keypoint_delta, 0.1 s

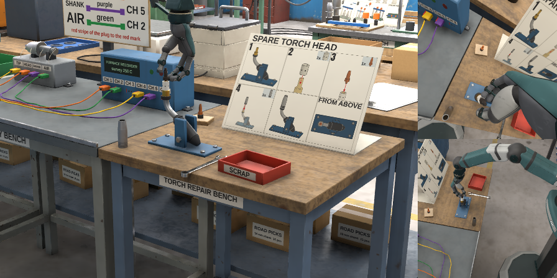R -110 384 1801, -51 80 -33, 67 60 43, 25, tips 15 27 125, 24 67 125, 6 67 125. Base. Camera 582, 0 30 95, 100 -1 0

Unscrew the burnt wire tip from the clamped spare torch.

R511499464471500587482500552t500500500i500501500m500500500 B500500500
